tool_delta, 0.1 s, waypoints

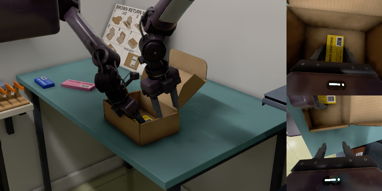R 63 503 1050, 21 97 14, 81 -25 53, 54. L -31 615 1188, 43 85 30, 56 0 -83, 70. Base. Camera 635, -1 40 92, 100 2 0

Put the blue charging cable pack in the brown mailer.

R500500500500500500500 L514500477500500500500 B500500501
